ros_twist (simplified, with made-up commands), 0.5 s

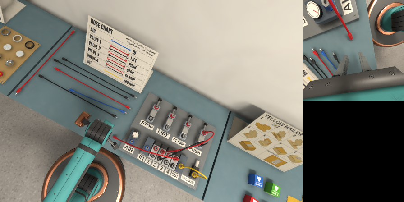R 373 111 91, 9 7 -99, -97 -20 -10, 33. Base. Camera 369 -26 961, 33 9 -94, 68 -72 17

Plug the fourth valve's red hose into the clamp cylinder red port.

twist: {linear: {x: 0.024, y: -0.077, z: -0.086}, angular: {x: 0.30, y: 0.10, z: 0.12}}
gripper: {position: 0.033}
cmd_vel: {linear: {x: 0.000, y: 0.000}, angular: {z: 0.000}}
